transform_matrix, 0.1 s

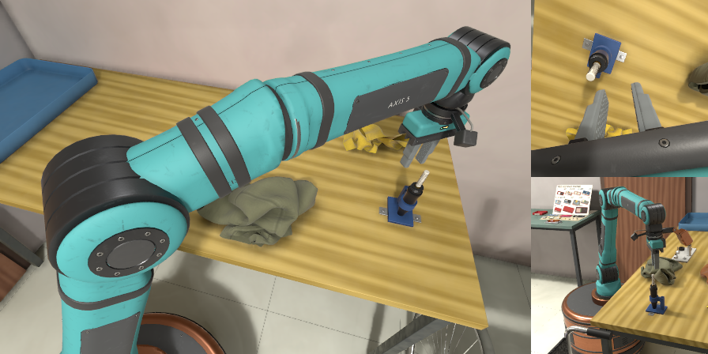R 515 -636 204, 0 0 -100, -40 92 -1, 30. Base. Camera 39 -353 653, 66 6 -75, 10 -100 1
matrix: -0.918 -0.396 0.005 0.515 -0.396 0.918 -0.005 -0.636 -0.003 -0.006 -1.000 0.204; gripper: 0.030
base: 0.000 0.000 0.000

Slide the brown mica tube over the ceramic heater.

matrix: -0.918 -0.396 0.005 0.525 -0.396 0.918 -0.003 -0.572 -0.004 -0.005 -1.000 0.202; gripper: 0.036
